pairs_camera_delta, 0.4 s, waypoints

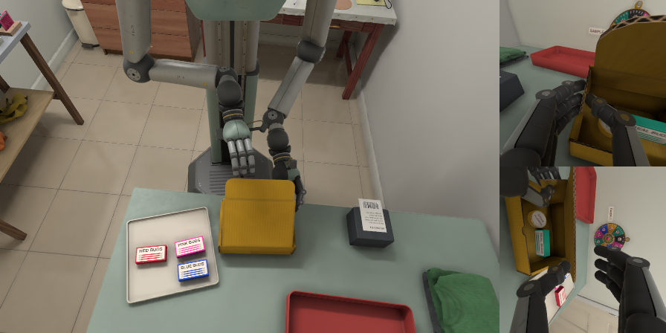R -20 13 826, 17 98 -8, 14 -11 -99, 36, tips 0 -28 145, 23 26 146, 0 26 146, -23 26 147. L 136 128 905, 17 94 -31, -98 13 -16, 0, tips 0 12 145, 23 -4 146, 0 -6 146, -23 -7 147. Base. Camera 942, 6 -53 -84

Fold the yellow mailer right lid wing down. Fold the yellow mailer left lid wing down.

R: position x=+1 y=-1 z=+3 rotation rx=-1.1 ry=+1.6 rz=+1.9 grip=-7 thumb thumb_x=+0 thumb_y=+5 thumb_z=+0 index index_x=+0 index_y=-5 index_z=+0 middle middle_x=+0 middle_y=-4 middle_z=+0 ring ring_x=+0 ring_y=-6 ring_z=+0 | L: position x=-1 y=+0 z=+0 rotation rx=-0.1 ry=-0.1 rz=+0.0 thumb thumb_x=+0 thumb_y=-16 thumb_z=-8 index index_x=+0 index_y=+6 index_z=-3 middle middle_x=+0 middle_y=+5 middle_z=-2 ring ring_x=+0 ring_y=+12 ring_z=-6 | base forward=+0 left=+0 turn_left=+0.0
